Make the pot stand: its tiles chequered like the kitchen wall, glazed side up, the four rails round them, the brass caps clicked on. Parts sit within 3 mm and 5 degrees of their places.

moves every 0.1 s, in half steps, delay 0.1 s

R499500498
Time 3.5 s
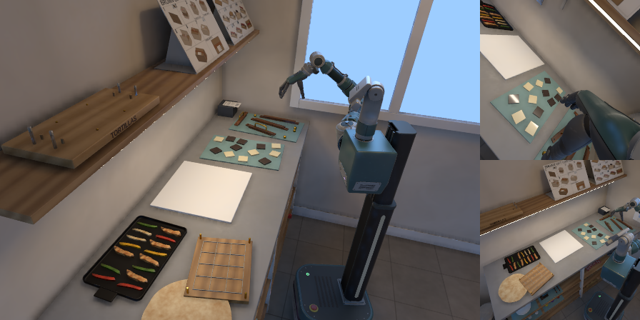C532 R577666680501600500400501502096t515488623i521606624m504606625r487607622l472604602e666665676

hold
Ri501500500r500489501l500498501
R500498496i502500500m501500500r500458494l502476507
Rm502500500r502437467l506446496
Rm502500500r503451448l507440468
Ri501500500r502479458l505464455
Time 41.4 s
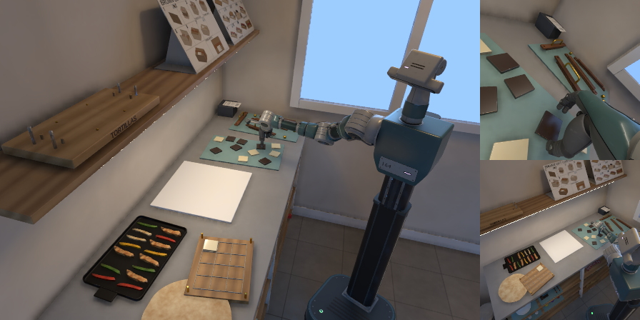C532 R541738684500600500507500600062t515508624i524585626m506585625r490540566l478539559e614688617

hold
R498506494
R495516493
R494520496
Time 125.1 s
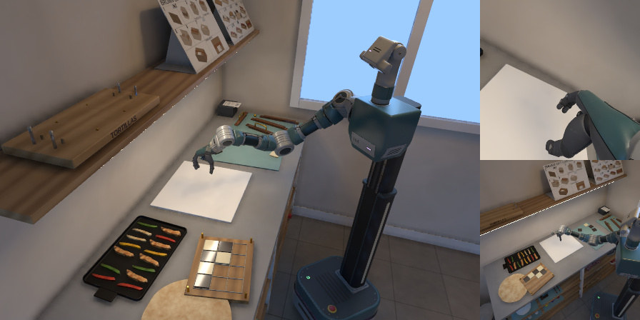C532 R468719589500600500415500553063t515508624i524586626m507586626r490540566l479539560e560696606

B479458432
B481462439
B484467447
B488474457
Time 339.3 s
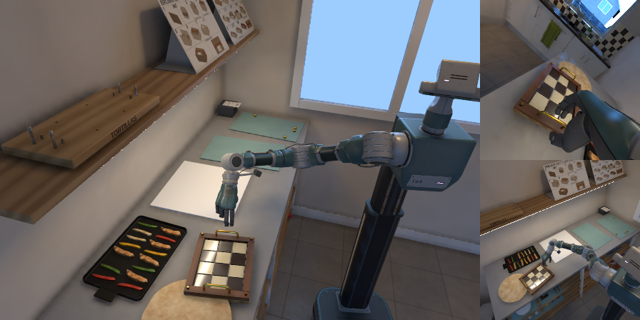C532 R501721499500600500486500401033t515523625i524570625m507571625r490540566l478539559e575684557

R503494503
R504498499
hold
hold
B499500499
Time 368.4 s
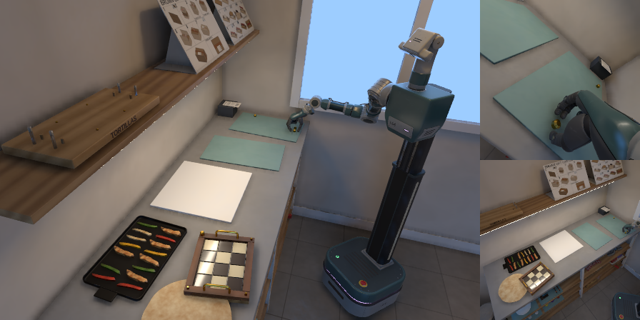C532 R596743737500600500402500519031t515524625i524569625m506570625r490540566l479539559e696697701

R499500498t500507499i500495500m500495500
Rt500506500i500495500m500494500
Ri500495500m500494500
Rt500504500i500495500m500495500
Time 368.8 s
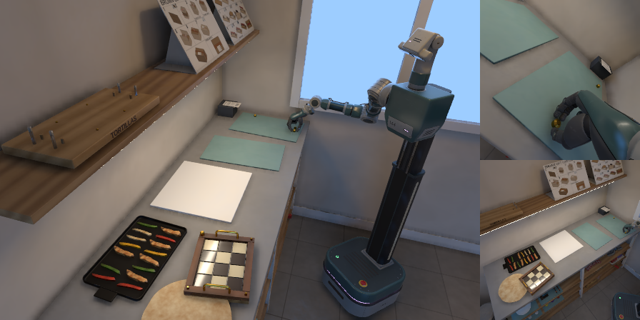C532 R596743737500600500402500519018t515530624i524563625m506564625r490540566l479539559e696697701

Rt500506500i500495500m500494500
Rt500502500i500499500m500494500
Rt500505498i499498499m500499499
Rt501510497i499496499m499498498r500500499l500500499
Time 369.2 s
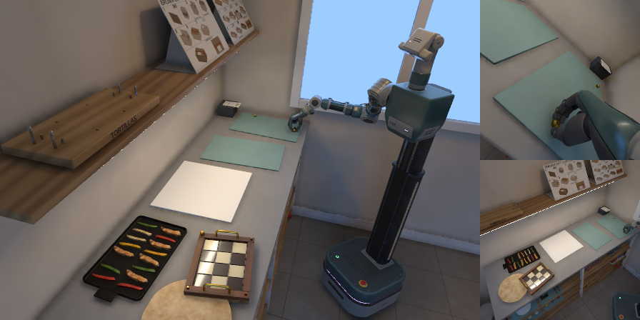C532 R596743737500600500402500519012t515532626i524559626m507559626r490540566l479539559e696696701

Rt501514495i499494498m499496497r500500497l500500497
Rt501512496
Rt501512497r500500497l501500497
R500498496i498494498m500495498r500500497
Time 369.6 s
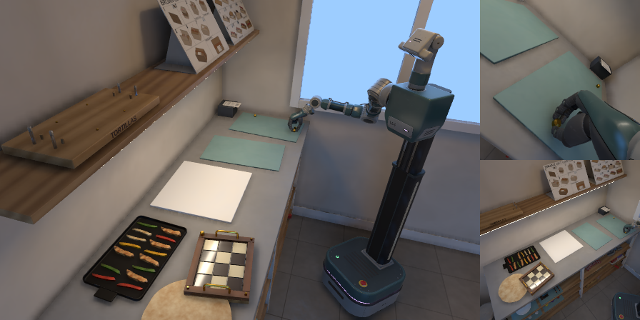C532 R596743737500600500402500519010t515534624i524559626m506559625r490540564l479539557e696697701

R502488495t501512497r500500497l501501498
R506474493r500500497l500500498
R513456489
R518444485500496500500i499493498r500501497l500500498
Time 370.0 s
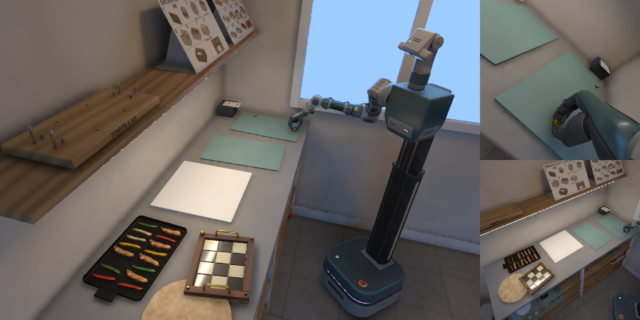C532 R597741737500600500402500519010t515534625i524559626m506558625r490540560l479540554e697696701

R522430483500494500500
R523424483500494500500
R522432483500496500500r499501499l500501499
R518446485500496500500
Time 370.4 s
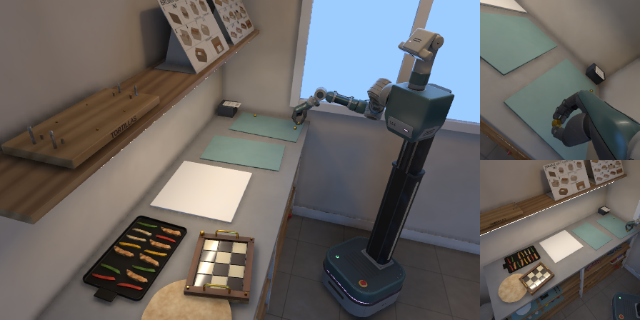C532 R601727734500600500401500516010t515534625i524559626m506559625r490541557l479540552e702692703

R511464489
R506480493r500501499l500501499
R500490496
R499496496
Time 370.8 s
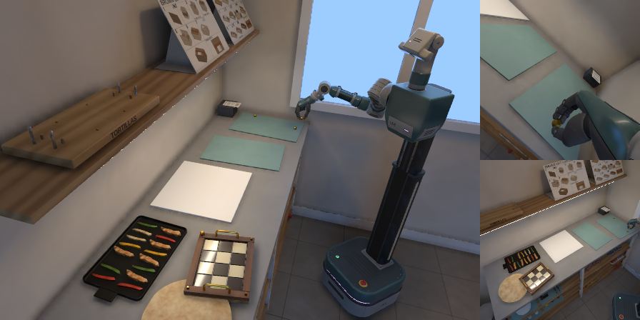C532 R604719732500600500401500514010t515534625i524559626m506559625r490542557l478541551e705689704

hold
hold
B502500503
B507501509
B514503518
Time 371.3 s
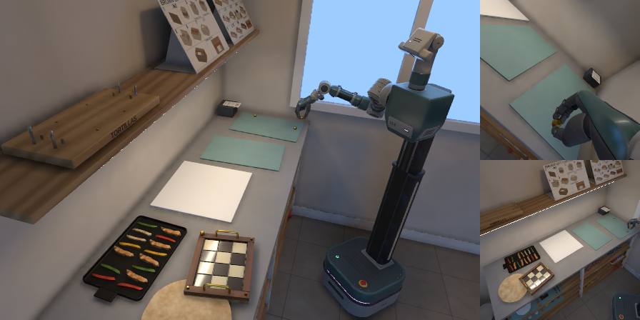C532 R604718732500600500401500514010t515534625i524559626m506559625r490542556l478542551e704689704

B521505528
B528506539
B535507547
B540509555
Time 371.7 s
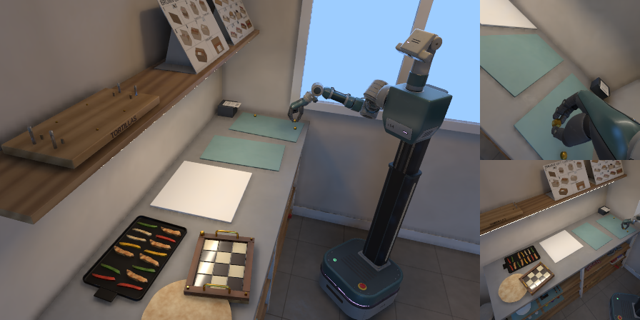C532 R592719721500600500400500508010t515534625i524559626m506559625r490542556l478542551e690689698

B545511561
B549512568
R503498497 B553513573
B556514577
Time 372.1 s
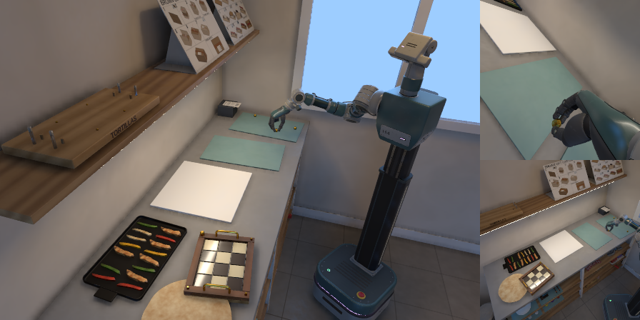C532 R557719682500600500401500489010t515534625i524559626m506559625r490542556l478542551e661689681

B558515580
B559515581
B559516582
B559516582
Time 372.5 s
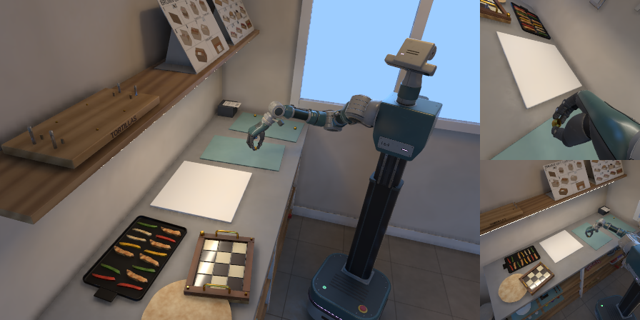C532 R529719634500600500405500468010t515534625i524559626m506559625r490542556l478542551e628689650

B558515580
B556514577
B552513573
B548512568
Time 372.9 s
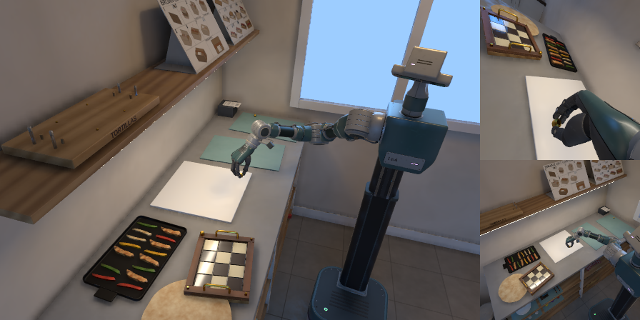C532 R511718572500600500415500447010t515534625i524559626m506559625r490542556l478542551e602689612

B544510561
B540509554
B534507546
B527506537
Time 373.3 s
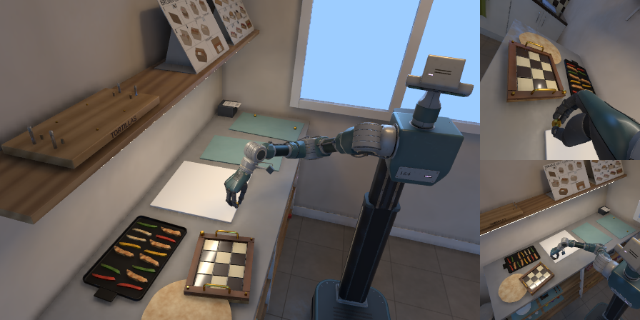C532 R506719520500600500428500431010t515534625i524559626m506559625r490542556l478542551e589689579

B520504528
B514503519
B507501509
hold
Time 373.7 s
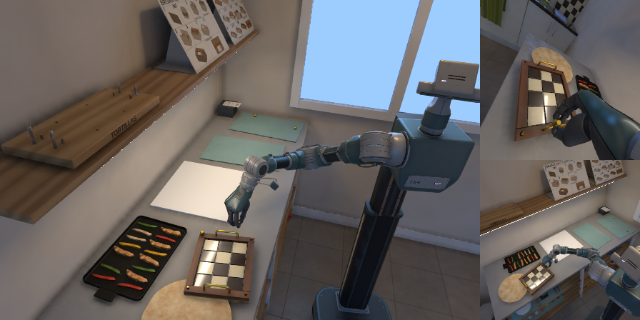C532 R508719492500600500435500424010t515534625i524559626m506559625r490542556l478542551e585689562

hold
hold
hold
hold
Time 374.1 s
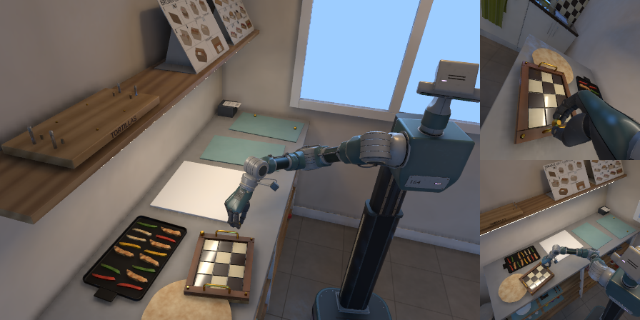C532 R509719491500600500436500423010t515534625i524559626m506559625r490542556l478542551e585689561

hold
hold
hold
R508506499
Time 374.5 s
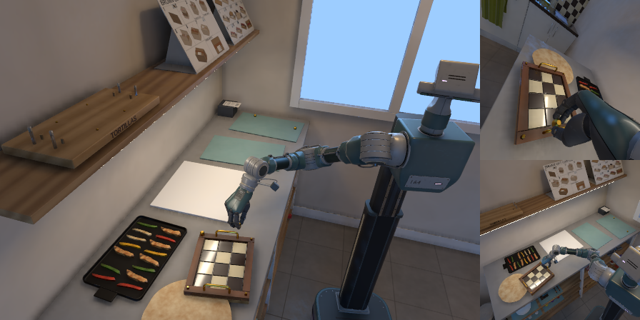C532 R509719490500600500436500423010t515534625i524559626m506559625r490542556l478542551e585689561

R516514498
R529526498500498500500
R535534498500494500500
R535536498500492500500
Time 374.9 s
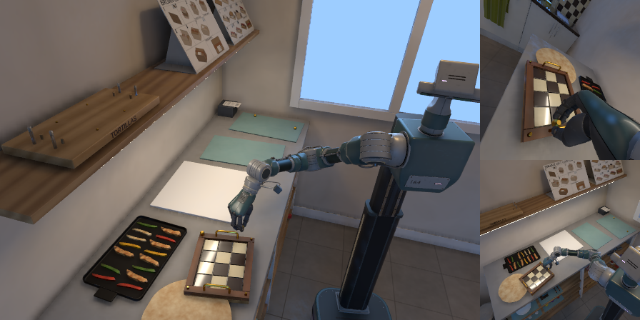C532 R513723490500600500437500423010t515534625i524559626m506559625r490542556l478542551e588690562

R533534498500492500500
R529530498500494500500
R523522498500496500500
R518514497
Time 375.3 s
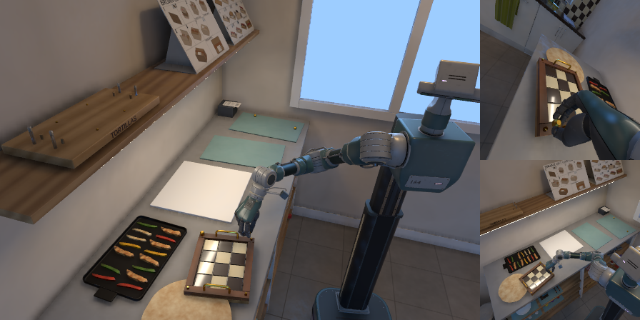C532 R519730490500600500441500419010t515534625i524559626m506559625r490542556l478542551e594693563

R512510498
R508508499
R506504498
R506502498
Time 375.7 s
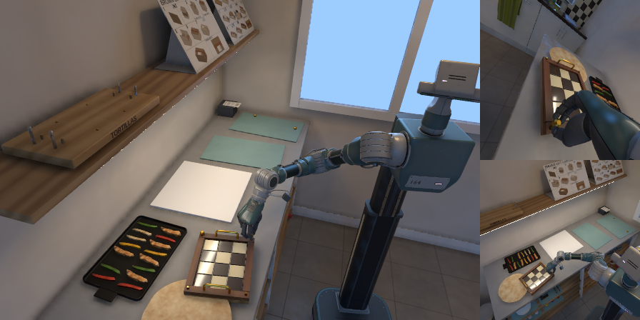C532 R521732490500600500441500419010t515534625i524559626m506559625r490542556l478542551e596694563

hold
Ri498492497r500501500
hold
hold
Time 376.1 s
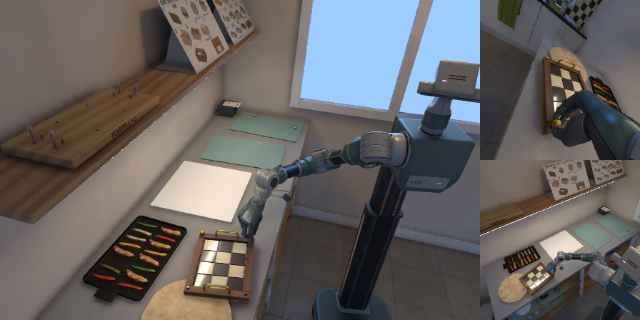C532 R521732490500600500441500419010t514534625i524559626m506559625r490542556l478542551e597694563

hold
hold
R500498500
hold
hold
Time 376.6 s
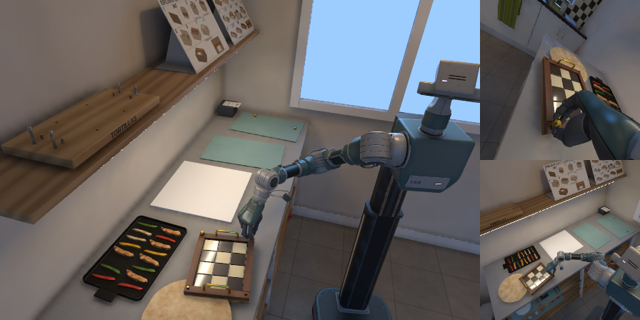C532 R521732490500600500441500419010t514533625i523558625m506558625r490543556l478542551e597694563

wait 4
R504502500
R505502502503498501500
R504502500
R502502499
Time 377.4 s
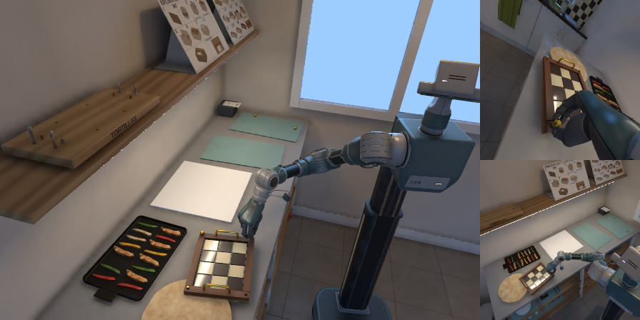C532 R521732491500600500442500419010t514533625i523558625m506558625r490543556l478542551e597694564

R501504497
hold
hold
hold
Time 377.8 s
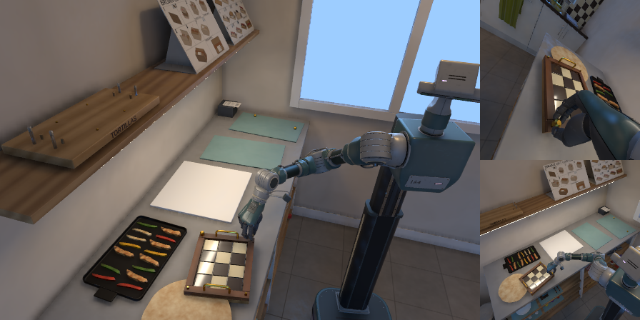C532 R521733491500600501442500419010t514533625i523558625m506558625r490543556l478542551e597694564

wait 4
R502502499499502498500
R502504499
R501504497
R503504497
R503504497
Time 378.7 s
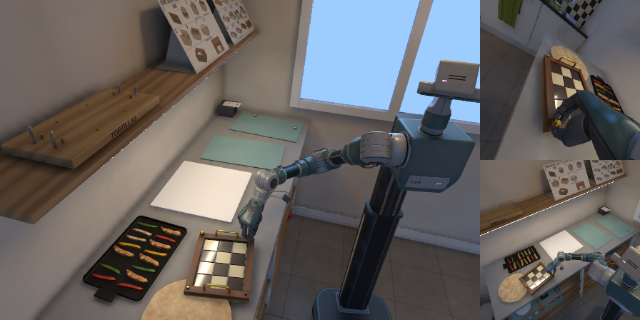C532 R521734491501600500441501419010t514533625i523558625m506558625r490543556l478542551e597694563

R502504499
R502504499
hold
hold
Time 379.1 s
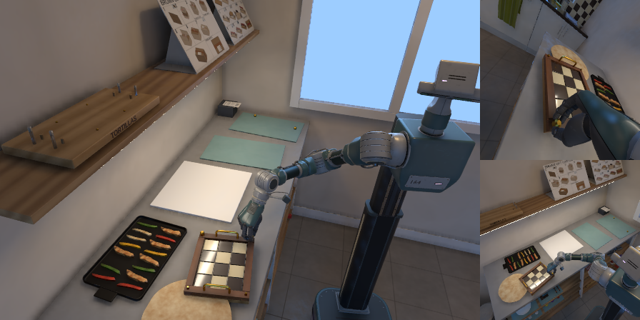C532 R521735491500600500441501419010t514533625i523558625m506558625r490543556l478542551e597694563

hold
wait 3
Rt501506498i500497499m500498499
R501496497t500499500i500499500m500499500
Ri500501500m500501500
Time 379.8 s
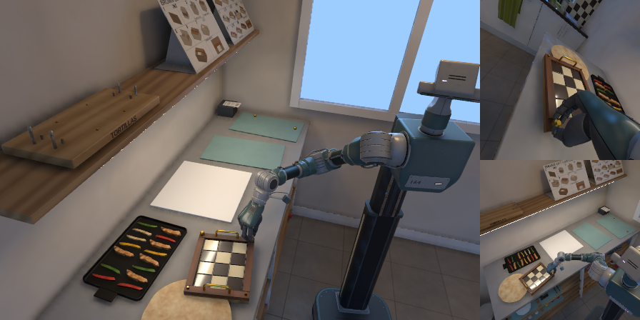C532 R521735491500600500441501419011t514533625i524559625m506559625r490543556l478542551e597694563

Rt500499500i500502500m500502500
R504498499t500499500i500503500m500503500
Rt500498500i500503500m500503500
Rt501493500i500508500m500508500r500498503l500499503
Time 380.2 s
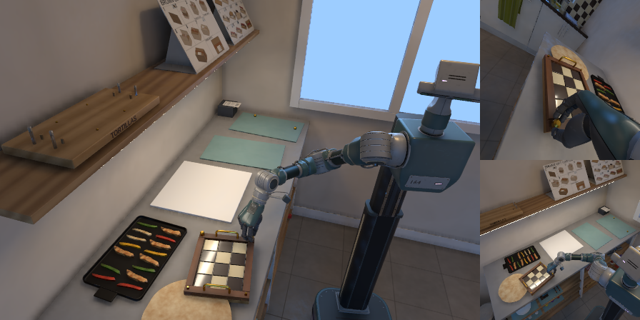C532 R522735491500600500441501419016t514531625i524561626m506562626r490543556l478542551e597694563

Rt501493500i500508500m500508500r500497504
Rr500498506l501498506
hold
Rl500500503
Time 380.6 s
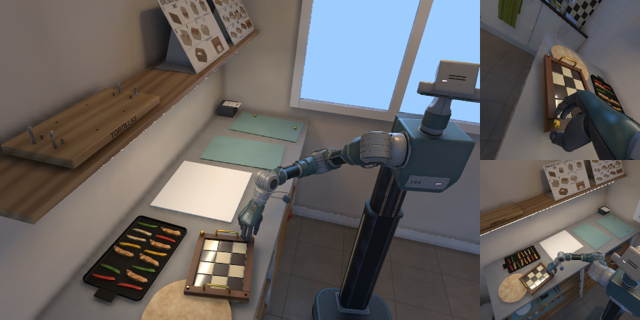C532 R522735491500600500441501419030t514524625i524569626m506569626r490540560l478540555e597694563

R501496497i500501500r500500502l500500502
R499484496r500500502
R493474492r500500502
R478468481r500500502l501500501
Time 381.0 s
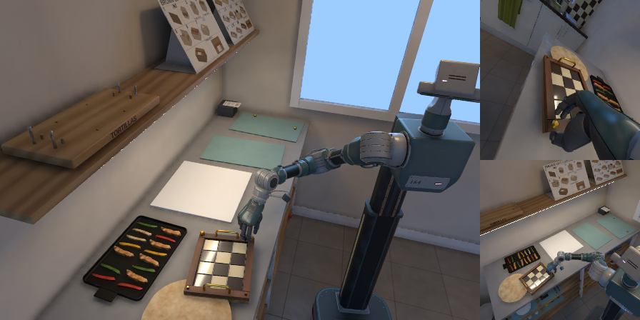C532 R521733491500600500441501419032t514524625i524570626m506570626r490540564l478539558e597694563

R460466466500498500500
R440464452500496500500
R429466445500496500500
R429468445499496503500
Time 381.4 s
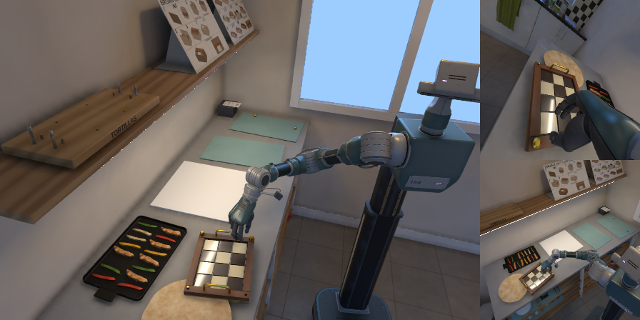C532 R511725483501600500443501418032t514524625i524570626m506570626r490540566l479539559e586692559

R436470449499496503500
R448474457
R461480470
R478488481
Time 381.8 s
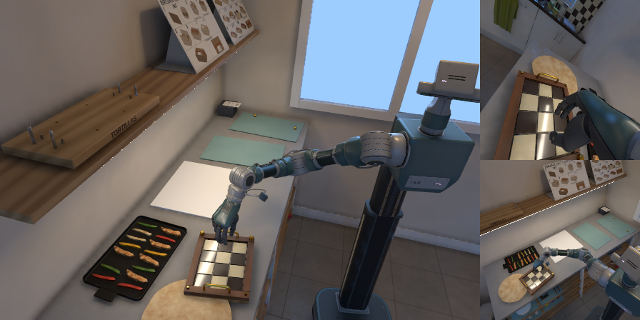C532 R498720473500600500445500417032t514524625i524570626m506570626r490540566l479539559e570688549

R489492489
R496496495
hold
R502500499500498500500
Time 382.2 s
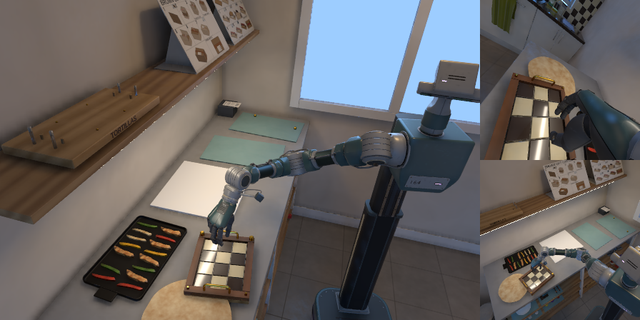C532 R495718471500600500444500417032t514524625i524570626m506570626r490540566l479539559e567686546

hold
R502498499500500500500
B499500499
B497500495
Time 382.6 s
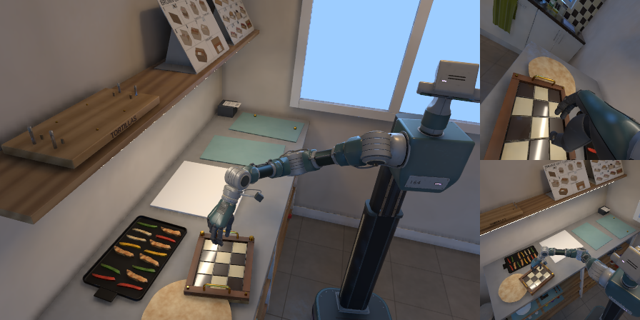C532 R495718471500600500445500417032t514524625i524570626m506570626r490540566l479539559e567686546

B493500487
B488501478
B483501469
B478502461
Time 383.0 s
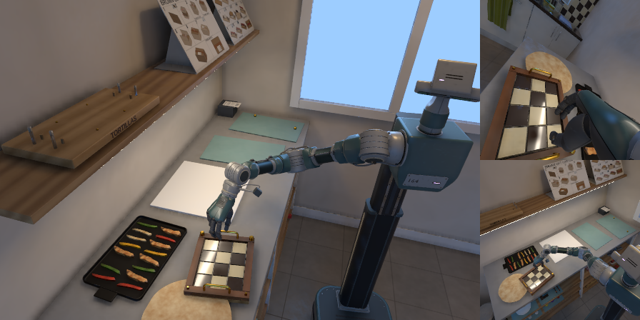C532 R493719482500600500441500419032t514524625i524570626m506570626r490540566l479539559e568686552

B474502454
B471502447
R504498500 B468503441
B464504435
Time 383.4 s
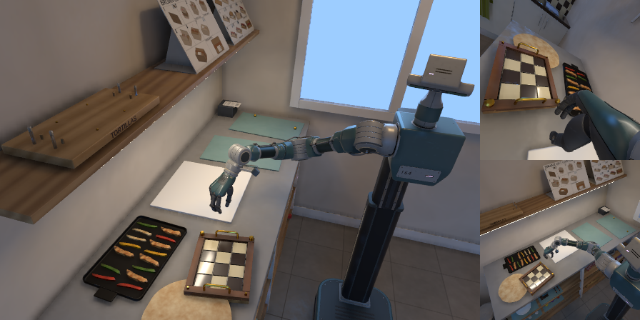C532 R493719519500600500430500428032t514524625i524570626m506570626r490540566l479539559e576686576

B461504430
B459504425
B458505422
B456505419
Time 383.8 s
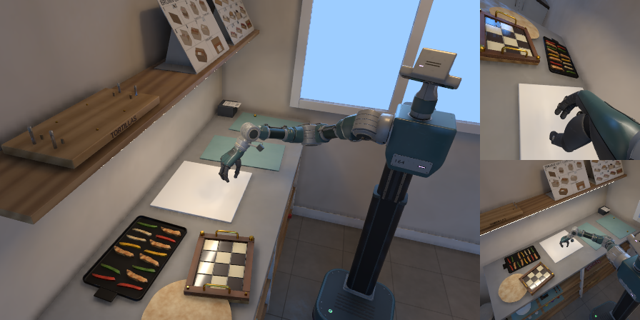C532 R501719572500600500417500445032t514524625i524570626m506570626r490540566l479539559e594686609

B455505417
B454505416
B454506416
B455506417
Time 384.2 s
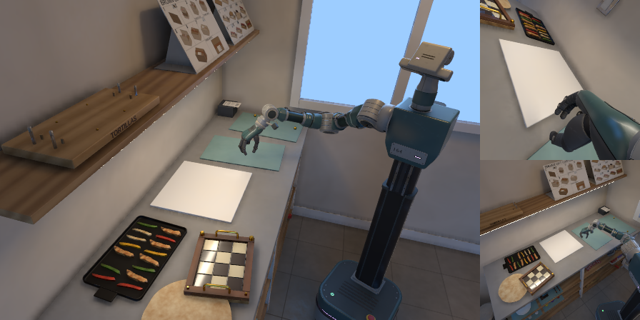C532 R525719630500600500406500467032t514524625i524570626m506570626r490540566l479539559e624686642

B456506419
B457505421
B459504425
B461504429
